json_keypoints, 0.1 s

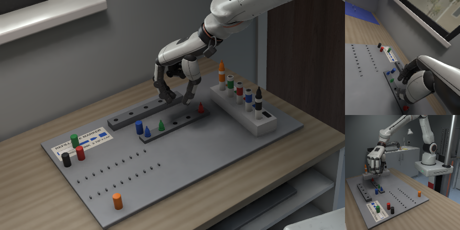R 636 256 127, 3 6 -100, 65 76 6, 23, tips 21 45 176, 34 89 177, 9 89 178, -14 57 94, -31 55 84. Base. Camera -476 557 858, 80 -20 -56, -30 -95 -9
{"arm": {"points": [632.3, 249.3, 246.3, 621.6, 239.6, 125.2, 649.6, 272.4, 127.8], "thumb": [21.0, 44.5, 176.1], "index": [33.9, 89.1, 177.5], "middle": [8.6, 88.9, 177.7], "ring": [-14.0, 57.0, 93.8], "little": [-30.6, 55.4, 84.3]}, "base": [0.0, 0.0, 0.000]}

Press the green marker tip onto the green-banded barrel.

{"arm": {"points": [644.4, 288.8, 218.4, 634.8, 278.6, 97.3, 664.6, 310.1, 100.1], "thumb": [21.0, 44.0, 176.1], "middle": [8.6, 89.0, 177.7], "ring": [-14.0, 57.1, 93.6], "little": [-30.3, 55.4, 84.3]}, "base": [-0.1, -0.1, 0.000]}
